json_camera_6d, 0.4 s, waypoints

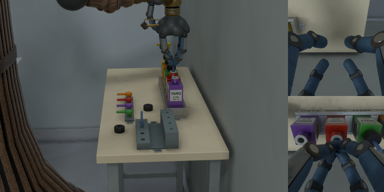R 114 -140 1751, 3 93 36, 68 -28 68, 2, tips 0 -8 180, 10 1 179, 0 14 180, -11 1 179. L 78 -342 2163, 1 94 34, -73 -22 64, 50, tips 0 35 178, 35 0 178, 0 -35 178, -35 1 178. Base. Camera 656, -1 -94 -34
{"right": {"position": [0.114, -0.140, 1.751], "rotation": [-0.733, -0.221, 0.643, 0.679, -0.284, 0.677], "gripper": 0.002, "thumb": [0.000, -0.008, 0.180], "index": [0.010, 0.001, 0.179], "middle": [0.000, 0.014, 0.180], "ring": [-0.011, 0.001, 0.179]}, "left": {"position": [0.078, -0.342, 2.163], "rotation": [-0.680, 0.251, -0.689, -0.733, -0.223, 0.643], "gripper": 0.050, "thumb": [0.000, 0.035, 0.178], "index": [0.035, 0.000, 0.178], "middle": [0.000, -0.035, 0.178], "ring": [-0.035, 0.001, 0.178]}, "base": [0.000, 0.000, 0.000]}

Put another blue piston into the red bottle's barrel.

{"right": {"position": [0.115, -0.131, 1.754], "rotation": [-0.733, -0.221, 0.643, 0.679, -0.284, 0.677], "gripper": 0.000, "thumb": [0.000, 0.004, 0.173], "index": [-0.005, 0.003, 0.170], "middle": [0.000, -0.006, 0.169], "ring": [0.004, 0.002, 0.170]}, "left": {"position": [0.078, -0.342, 2.163], "rotation": [-0.680, 0.251, -0.689, -0.733, -0.223, 0.643], "gripper": 0.050, "thumb": [0.000, 0.035, 0.179], "index": [0.036, 0.000, 0.178], "middle": [0.000, -0.035, 0.178], "ring": [-0.035, 0.000, 0.178]}, "base": [0.000, 0.000, 0.000]}
